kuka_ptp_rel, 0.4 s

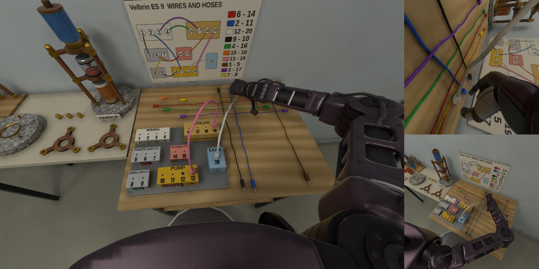R joints 77 49 -101 84 32 -18 -4, 652 -218 40, 69 -31 -66, 41 91 0, 17, tips 13 18 104, 13 60 105, 5 36 62, -8 34 56, -18 33 50. Torso joints 589. Base. Head -5 57. Camera 121 -8 517, 54 -4 -84, -8 -100 0

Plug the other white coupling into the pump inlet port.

PTP_REL {A1 -2.92, A2 -0.43, A3 0.67, A4 -2.09, A5 -1.60, A6 3.30, A7 -0.55}
GRIP(16.7)
SET_thumb({thumb_x 0.0, thumb_y 0.6, thumb_z -0.1})
SET_index({index_x -0.9, index_y -0.6, index_z 0.3})
SET_middle({middle_x 0.4, middle_y -0.1, middle_z 0.9})
SET_ring({ring_x 0.0, ring_y -0.1, ring_z 0.1})
SET_little({little_x -0.2, little_y 0.0, little_z 1.0})
